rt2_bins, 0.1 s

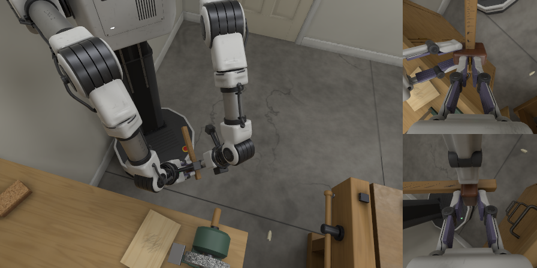R 561 -28 74, -16 61 -77, 93 -17 -33, 24. L 577 13 98, -35 -27 -89, 10 94 -32, 8. Camera 843 -176 866, -42 28 -86, 49 87 4

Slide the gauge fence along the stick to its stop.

0 128 128 128 128 128 128 255 128 128 128 128 128 128 175
